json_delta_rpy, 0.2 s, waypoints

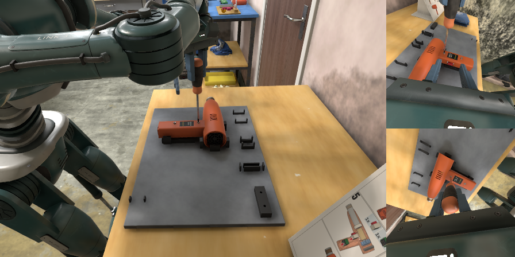R 423 70 224, 0 1 -100, -78 -62 0, 28. L 388 169 132, 11 -89 -45, -99 -11 -1, 44. Base. Camera 419 -579 497, -2 82 -57, 100 -1 -4

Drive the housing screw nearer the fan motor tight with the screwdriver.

{"right": {"position": {"x": -0.2, "y": 0.0, "z": -4.0}, "rotation": {"roll": -0.2, "pitch": 0.1, "yaw": -48.1}, "grip": 0.17}, "left": {"position": {"x": -0.8, "y": 0.0, "z": 1.0}, "rotation": {"roll": 0.1, "pitch": 0.0, "yaw": 0.0}, "grip": 0.39}, "base": {"forward": -0.5, "left": -0.2, "turn_left": 0.0}}
